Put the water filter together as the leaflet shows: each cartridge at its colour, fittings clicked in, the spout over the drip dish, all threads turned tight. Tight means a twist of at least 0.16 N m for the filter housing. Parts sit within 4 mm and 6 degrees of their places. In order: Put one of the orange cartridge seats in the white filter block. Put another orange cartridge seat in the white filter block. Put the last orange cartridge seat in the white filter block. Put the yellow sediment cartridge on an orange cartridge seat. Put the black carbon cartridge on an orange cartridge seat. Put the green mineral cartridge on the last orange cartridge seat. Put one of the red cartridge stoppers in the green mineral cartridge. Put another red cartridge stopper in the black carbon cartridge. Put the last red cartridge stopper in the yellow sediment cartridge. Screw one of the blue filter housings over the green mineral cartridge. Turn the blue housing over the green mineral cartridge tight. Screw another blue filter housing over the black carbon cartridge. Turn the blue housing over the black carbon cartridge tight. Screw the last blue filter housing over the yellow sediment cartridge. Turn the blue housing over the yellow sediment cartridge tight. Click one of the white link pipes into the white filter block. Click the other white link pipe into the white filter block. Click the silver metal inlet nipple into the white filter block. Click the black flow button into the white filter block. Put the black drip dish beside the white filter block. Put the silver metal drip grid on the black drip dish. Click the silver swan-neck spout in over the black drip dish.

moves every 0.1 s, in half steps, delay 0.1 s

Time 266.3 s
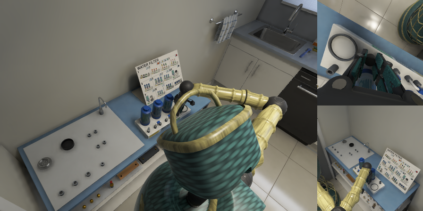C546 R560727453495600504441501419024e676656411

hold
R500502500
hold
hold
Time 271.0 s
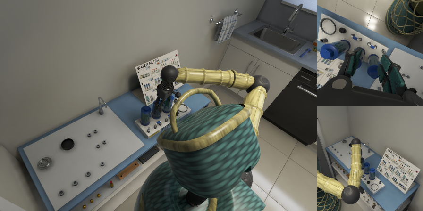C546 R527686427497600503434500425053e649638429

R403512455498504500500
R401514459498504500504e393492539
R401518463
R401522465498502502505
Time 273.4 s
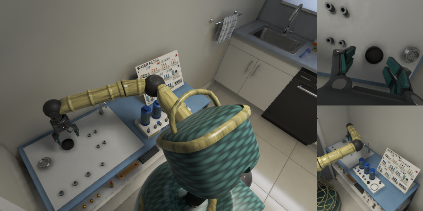C546 R398722387501600499422500438084e513647424

R484520498e486514492
R494514502
R498508502
R500504500
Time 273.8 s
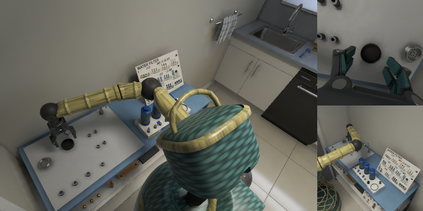C546 R394726386500600500422500437084e509651421

hold
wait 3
R500500500
R502500500
hold
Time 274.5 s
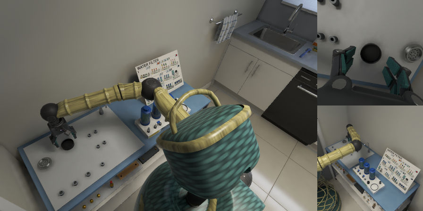C546 R394726386500600500422500437084e509651421

hold
R500510498
R502520496
R502524494
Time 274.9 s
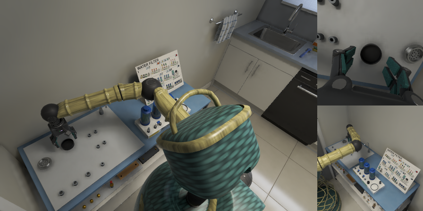C546 R395728386500600500422500437084e509652421

R502524496
R500524498
R500522500
R500520500
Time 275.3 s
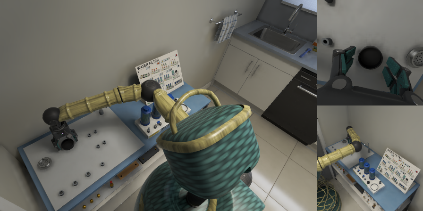C546 R395733385500600500422500437084e509654421

R500516500
R500510498
R500506498
hold
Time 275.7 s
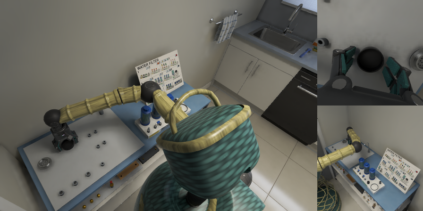C546 R395736385500600500422500437084e508656421

hold
R500500500500500500469
hold
hold
hold
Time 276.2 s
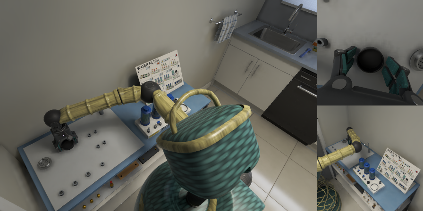C546 R395736385500600500422500437072e508656421

hold
hold
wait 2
R502484500
R504468502
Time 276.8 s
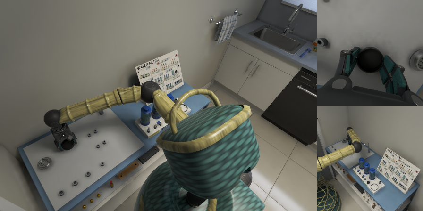C546 R395736385500600500422500437066e508656421

R512450506
R524436511
R545428521
R565430530
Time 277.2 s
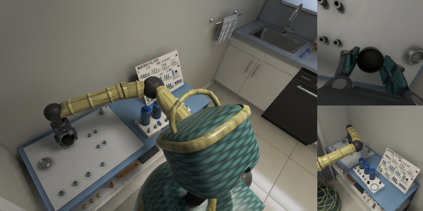C546 R399724387500600500422500437066e512650423

R579434538
R585444540
R589454542e589478540
R593460542e593486538
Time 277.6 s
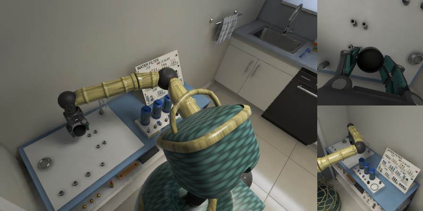C546 R416711395499600500422500437066e529641432

R595464545e597484535
R595468545
R595470545
R595470545
